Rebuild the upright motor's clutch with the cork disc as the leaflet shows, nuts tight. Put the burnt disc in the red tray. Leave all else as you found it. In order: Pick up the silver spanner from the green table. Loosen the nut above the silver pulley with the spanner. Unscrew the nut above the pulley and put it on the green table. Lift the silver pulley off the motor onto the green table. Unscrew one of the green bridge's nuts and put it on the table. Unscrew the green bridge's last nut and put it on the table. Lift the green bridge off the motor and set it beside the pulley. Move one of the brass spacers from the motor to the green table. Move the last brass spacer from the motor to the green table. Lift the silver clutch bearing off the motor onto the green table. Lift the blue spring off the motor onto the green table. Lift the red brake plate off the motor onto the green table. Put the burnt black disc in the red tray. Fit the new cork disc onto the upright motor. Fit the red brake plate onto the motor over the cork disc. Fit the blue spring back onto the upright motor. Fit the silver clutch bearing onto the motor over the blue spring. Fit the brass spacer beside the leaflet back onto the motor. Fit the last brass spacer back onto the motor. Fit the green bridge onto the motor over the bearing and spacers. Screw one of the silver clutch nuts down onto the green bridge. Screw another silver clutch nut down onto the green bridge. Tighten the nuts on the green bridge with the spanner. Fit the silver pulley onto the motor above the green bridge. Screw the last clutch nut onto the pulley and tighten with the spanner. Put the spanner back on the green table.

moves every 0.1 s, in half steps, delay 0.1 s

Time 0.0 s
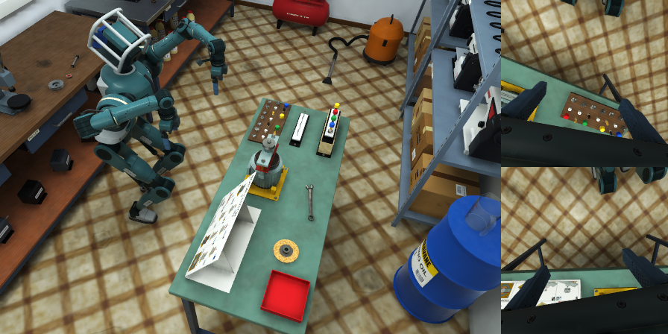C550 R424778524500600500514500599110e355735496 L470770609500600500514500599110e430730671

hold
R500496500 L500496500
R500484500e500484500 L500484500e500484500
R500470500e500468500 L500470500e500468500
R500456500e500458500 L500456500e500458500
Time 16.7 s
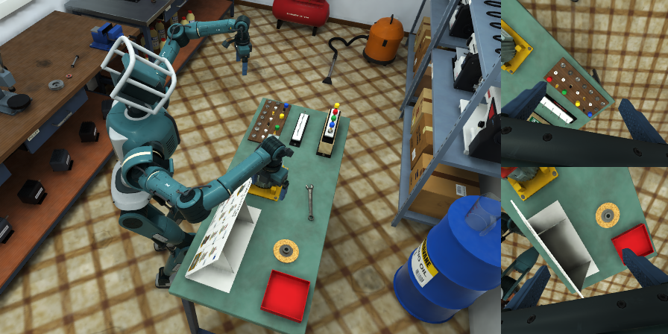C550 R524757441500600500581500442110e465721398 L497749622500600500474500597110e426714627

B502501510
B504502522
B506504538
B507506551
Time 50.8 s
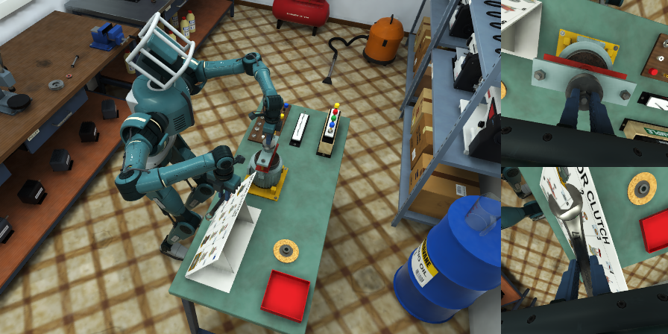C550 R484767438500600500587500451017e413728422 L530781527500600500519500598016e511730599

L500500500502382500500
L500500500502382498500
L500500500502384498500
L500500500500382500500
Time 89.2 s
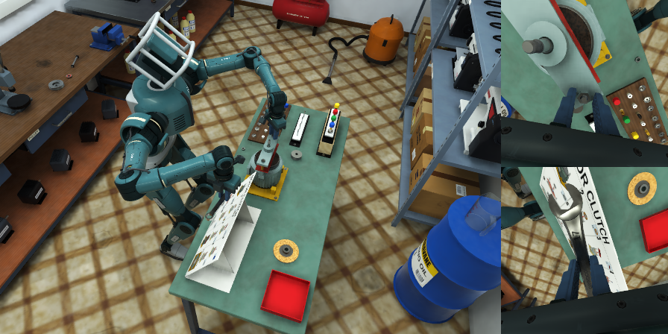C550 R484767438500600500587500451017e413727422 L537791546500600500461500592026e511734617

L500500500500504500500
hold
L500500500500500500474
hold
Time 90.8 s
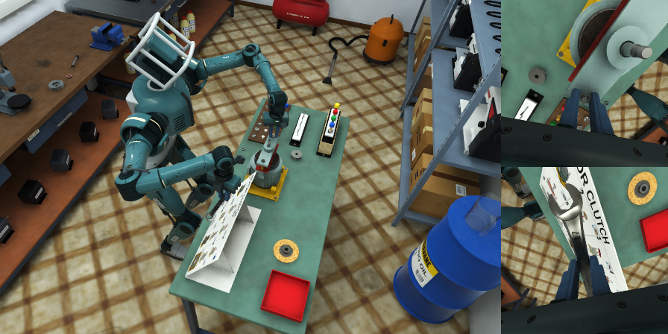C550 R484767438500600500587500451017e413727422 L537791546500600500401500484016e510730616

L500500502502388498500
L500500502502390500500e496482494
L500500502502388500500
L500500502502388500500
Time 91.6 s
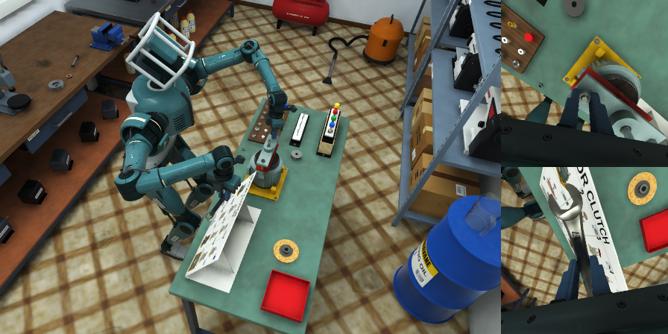C550 R484767438500600500587500451017e413727422 L537791546500600499524499403016e509724615

L500500502502390500500
L500500502502388500500
L500498502502396500500
L500492500502436500500
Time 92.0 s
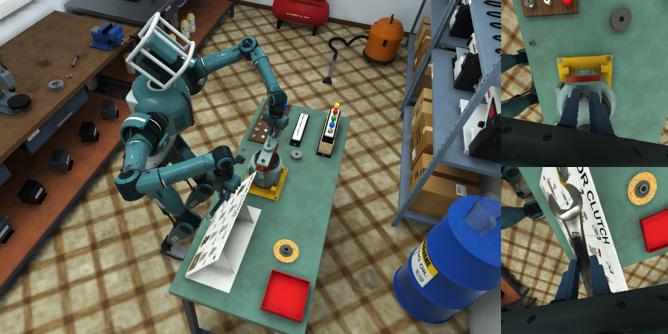C550 R484767438500600500587500451017e413727422 L537791546500600499587500451016e507720613

L500488500502476500500
L500490500500496500500
hold
hold
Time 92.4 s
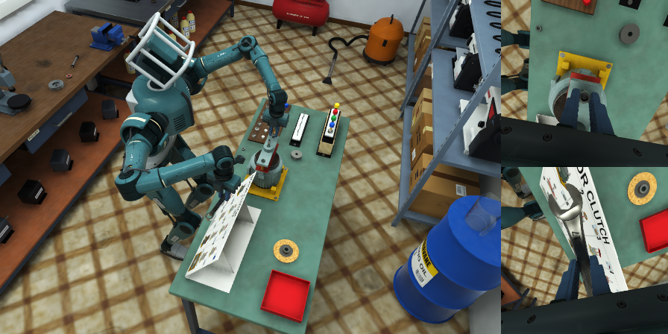C550 R484767438500600500587500451017e413727422 L537789546500600500595500469016e506718612

hold
L500478500
L506458506500508500500
L532454532500542500500
L560464563500580500500
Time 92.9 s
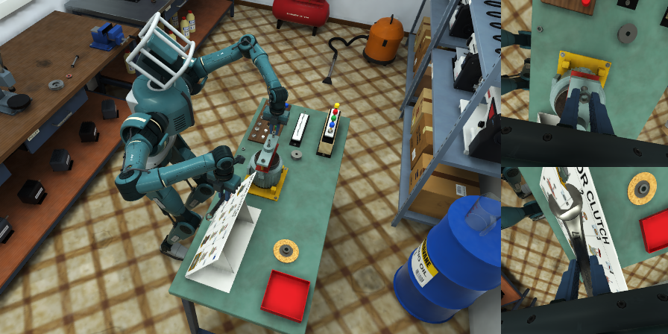C550 R484767438500600500587500451017e413727422 L538784547500600500593500463016e506716615

L575496582500602502500
L571532586500608502500
L555570581500610500500e511566549
L536598574498612498500e509572552
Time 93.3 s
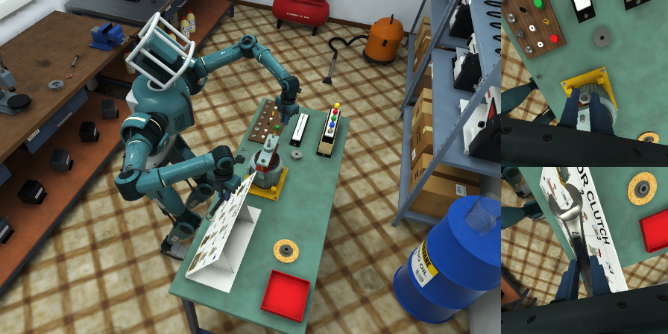C550 R484767438500600500587500451017e413727422 L551784562499600500553501415016e507723622

L517620557498612500500e506568540
L502628538500612500500e505562524
L495636522500614500500e507564510
L493636514498614500500e508564500
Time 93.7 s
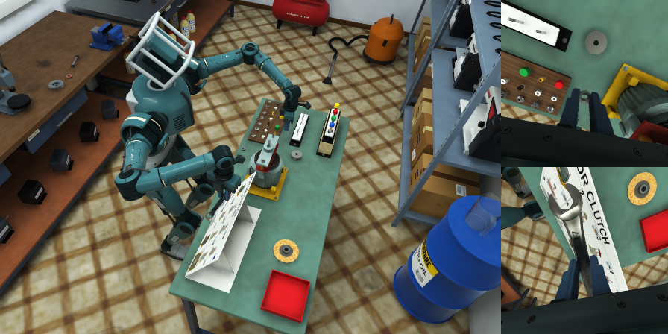C550 R484767438500600500587500451017e413727422 L556811575500600500464500407016e509741630

L491632511498612500500
L490624507498606498500
L492600502498586498500
L494570502500560500500
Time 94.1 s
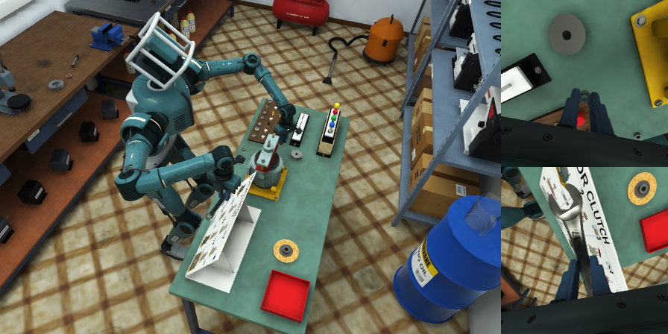C550 R484767438500600500587500451017e413727422 L555836577500600500412500453016e510751629

L496548500500534500500
L498532500500512500500
L500516500
L500506500
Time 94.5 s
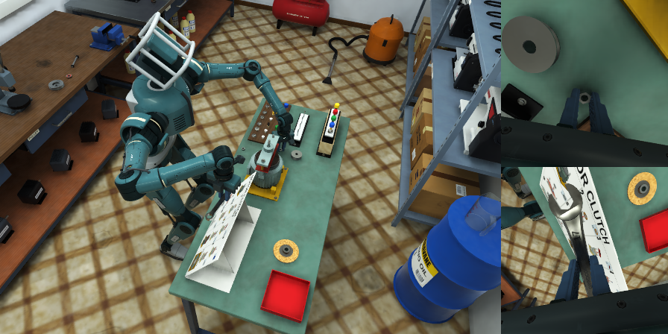C550 R484767438500600500587500451017e413727422 L554848577500600500402500480016e510758627

hold
hold
L500500500
hold
hold
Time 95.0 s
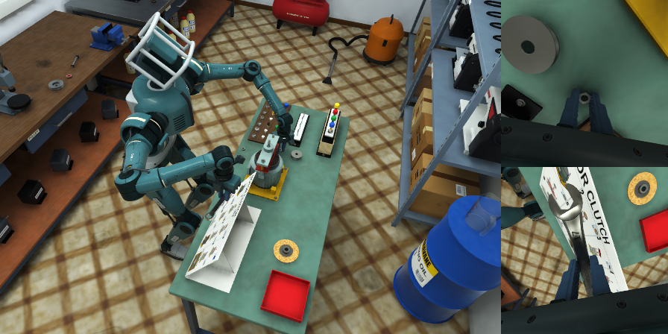C550 R484767438500600500587500451017e413727422 L554848577500600500402500480016e510758627

hold
L500502500500500500511
hold
hold
hold
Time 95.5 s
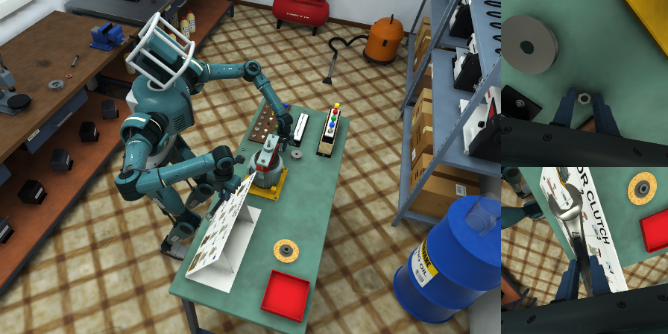C550 R484767438500600500587500451017e413727422 L554849577500600500402500480027e510758627

L500492500
L500478500
L500454496500502500500
L493422486500510500500
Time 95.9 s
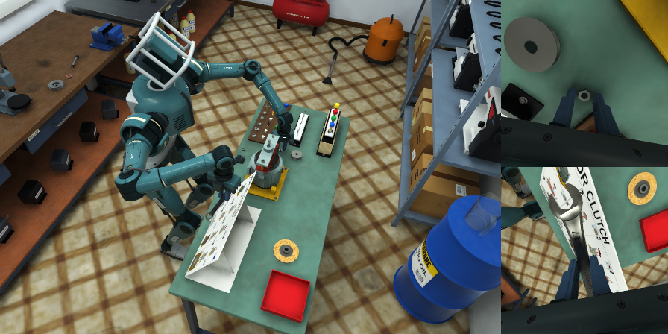C550 R484767438500600500587500451017e413727422 L554845577500600500402500481027e510757627

L489394475500518500500
L488380465500526500500
L488378461500530502500
L485382455500536502500
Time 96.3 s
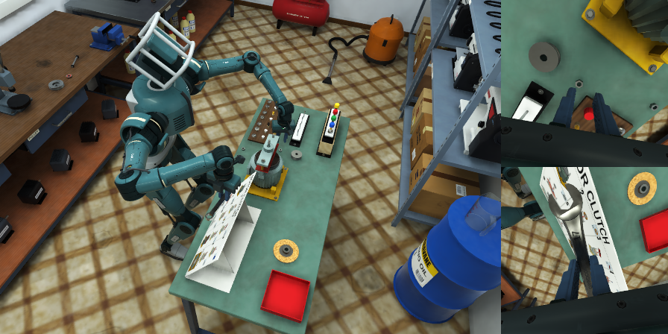C550 R484767438500600500587500451017e413727422 L551819570500600500400500498027e510745629

L485384447500544500506e503446474
L485388439500552500500e504448462
L484394433500558502500e505454450
L484402423500568502500e505460440
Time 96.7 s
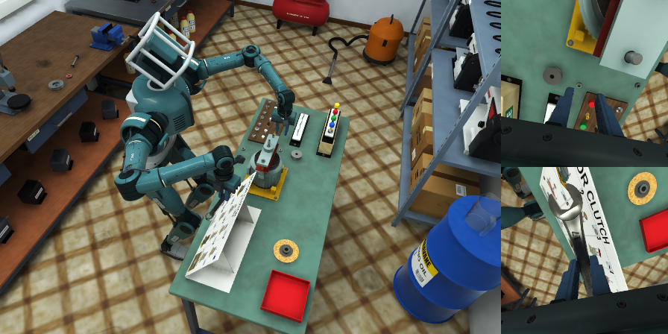C550 R484767438500600500587500451017e413727422 L548798559500600500405500530033e510736625

L483406415498576500500e504464430
L477412407500582500500e500466422
L471424403500582500500
L460434398500584500500
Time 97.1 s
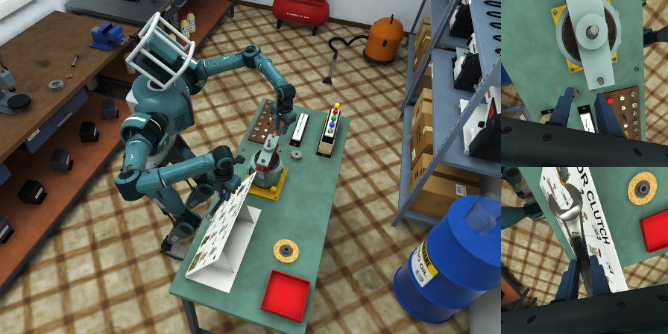C550 R484767438500600500587500451017e413727422 L543778541500600500436500577033e511728610

L452454397500582500500
L442486397500578500500
L439522405500574502500
L446554421498570502500
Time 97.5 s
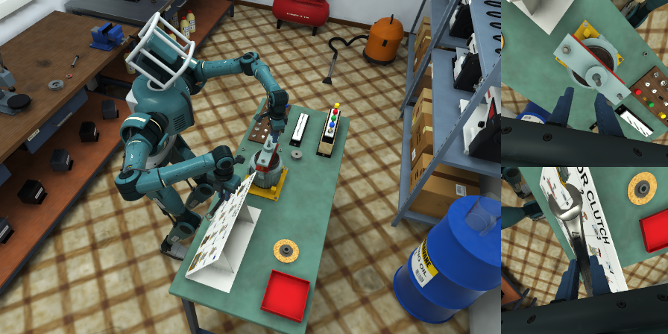C550 R484767438500600500587500451017e413727422 L532771519500600501490499600033e509725591

L461570444498560500500
L474562465498544500500
L485542481500524500500
L494522492500510500500
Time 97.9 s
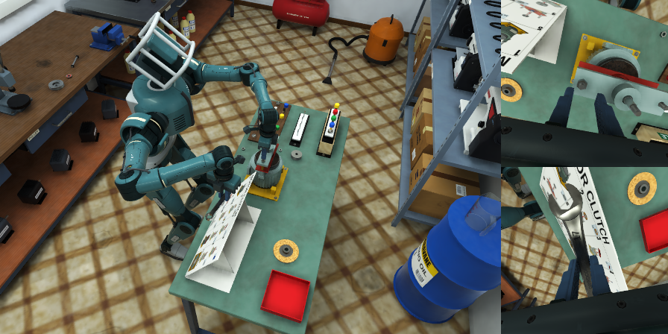C550 R484767438500600500587500451017e413727422 L525784508500600500529500596033e508732581

hold
hold
hold
L498514500
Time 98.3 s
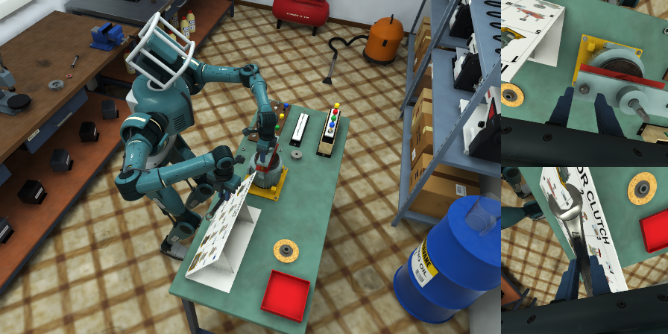C550 R484767438500600500587500451017e413727422 L524786507500600500531500595033e508733580

L498530500500502500500
L498534502
L500526502500500500467
L500514500
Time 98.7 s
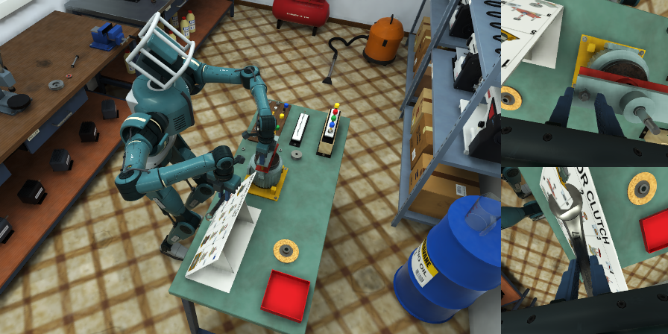C550 R484767438500600500587500451017e413727422 L524791507500600500532500595033e509736581

hold
hold
L500500500
hold
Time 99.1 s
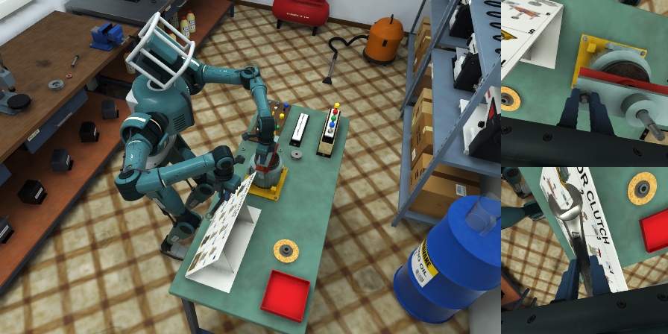C550 R484767438500600500587500451017e413727422 L524792507500600500532500595016e509736581

L500500500500498500500
L500500500500482500500e498492500
L500500500500462500500
L500500500500452500500
L500500500500448500500
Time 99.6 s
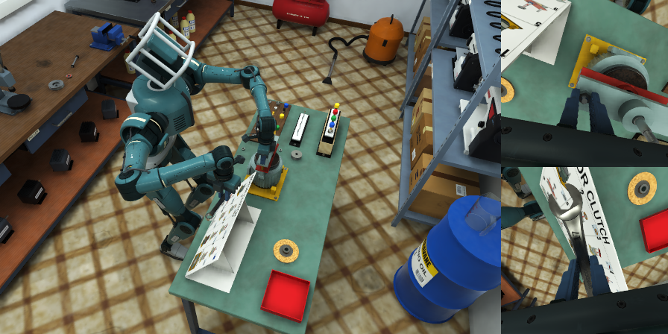C550 R484767438500600500587500451017e413727422 L524792507500600500515500599016e509735581

L500500500500446500500
L500500500500450498500
L500500500500468498500
hold
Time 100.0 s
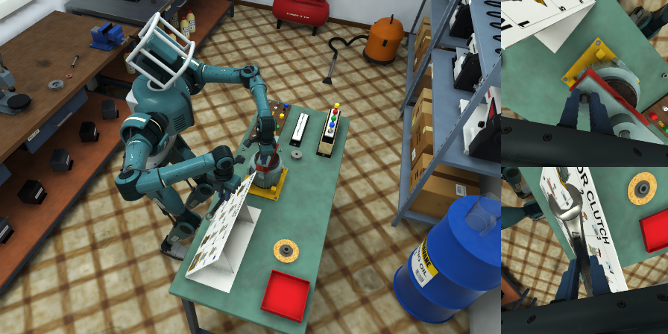C550 R484767438500600500587500451017e413727422 L524792507500600500478500598016e509735581

hold
L500500500500456500500
L500500500500410500500
L500500500500390500500
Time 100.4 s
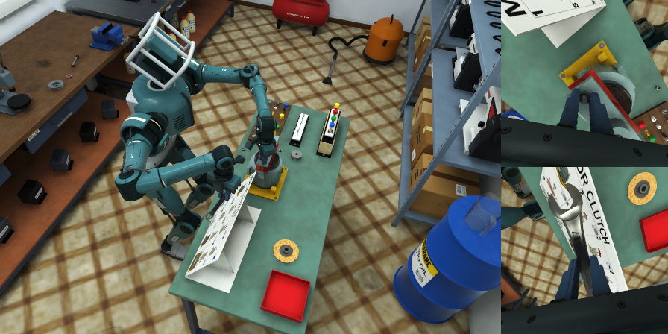C550 R484767438500600500587500451017e413727422 L524792507500600500456500590016e508734581

L500500502500388500500
L500500502502390500500e494480498
L500500502502390500500
L500500502502390498500
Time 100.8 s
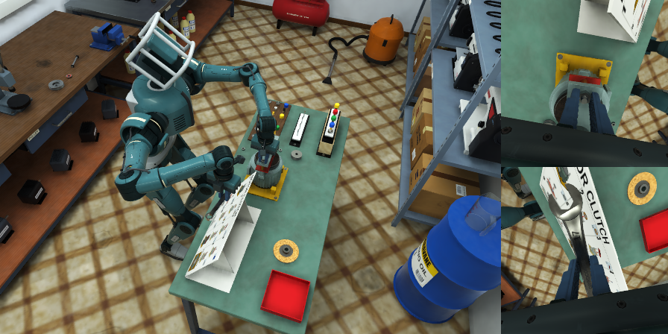C550 R484767438500600500587500451017e413727422 L524792507500600500404500529016e508732581

L500500502502390498500
L500500502500388500500
L500500502500388500500
L500498502502390500500
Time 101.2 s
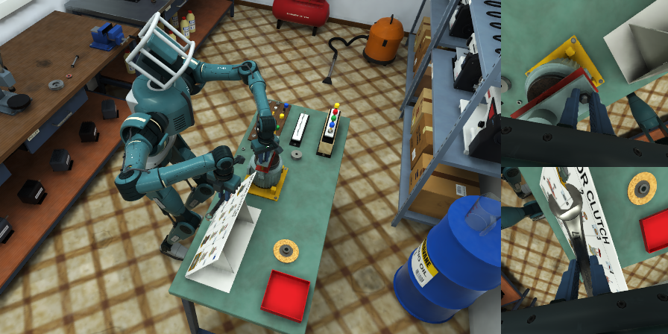C550 R484767438500600500587500451017e413727422 L524792507500600499413499450016e507729580

L500498502502390500500
L500498502502388498500
L500498502502390498500
L500498502502390500500e490478493
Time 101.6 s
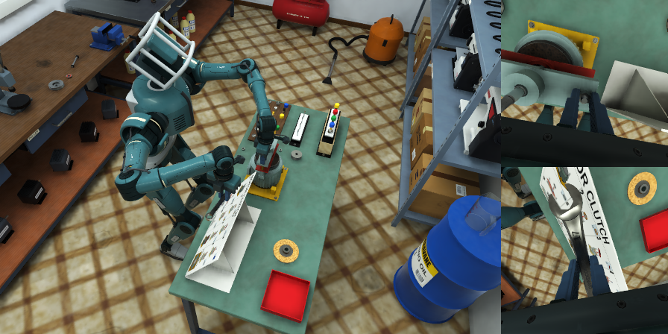C550 R484767438500600500587500451017e413727422 L524792507500600500477500403016e506726579

L500498502500388500500
L500498500500390500500
L500498500502388500500
L500498500502388500500
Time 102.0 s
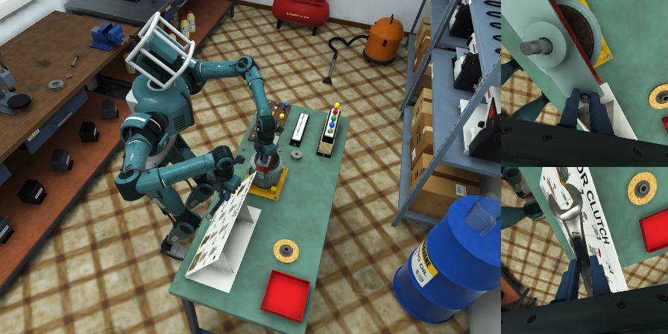C550 R484767438500600500587500451017e413727422 L524792507500600499555500416016e504722578

L502498500502396498510
L502498500500434498500
hold
hold
